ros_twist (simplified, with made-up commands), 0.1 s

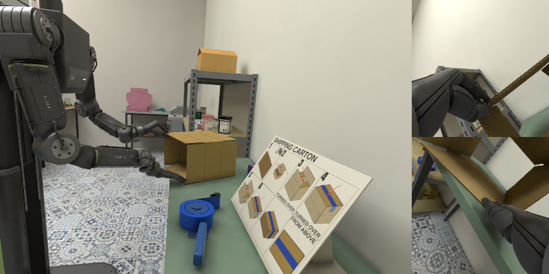R 446 36 742, 16 7 -98, 90 41 17, 24, tips 46 87 63, 22 121 81, 2 126 89, -15 121 82, -33 103 72. L 444 263 952, 88 17 -44, -43 -9 -90, 0, tips 14 -28 104, 20 -40 104, 4 -42 104, -10 -38 102, -24 -40 92. Base. Camera 404 -885 1165, 21 96 -20, 98 -20 6

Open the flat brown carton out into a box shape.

right_twist: {linear: {x: -0.040, y: -0.073, z: 0.101}, angular: {x: 0.00, y: 0.01, z: 0.67}}
right_gripper: {position: 0.019}
right_thumb: {thumb_x: 0.000, thumb_y: 0.000, thumb_z: 0.000}
right_index: {index_x: 0.000, index_y: 0.000, index_z: 0.000}
right_middle: {middle_x: 0.000, middle_y: 0.000, middle_z: 0.000}
right_ring: {ring_x: 0.000, ring_y: 0.000, ring_z: 0.000}
right_little: {little_x: 0.000, little_y: 0.000, little_z: 0.000}
left_twist: {linear: {x: -0.001, y: -0.003, z: -0.002}, angular: {x: 0.00, y: 0.00, z: 0.00}}
left_gripper: {position: 0.000}
left_thumb: {thumb_x: 0.000, thumb_y: 0.000, thumb_z: 0.000}
left_index: {index_x: 0.009, index_y: -0.015, index_z: -0.001}
left_middle: {middle_x: 0.000, middle_y: 0.000, middle_z: 0.000}
left_ring: {ring_x: 0.001, ring_y: 0.016, ring_z: -0.011}
left_little: {little_x: 0.000, little_y: 0.000, little_z: 0.000}
cmd_vel: {linear: {x: 0.000, y: 0.000}, angular: {z: 0.00}}
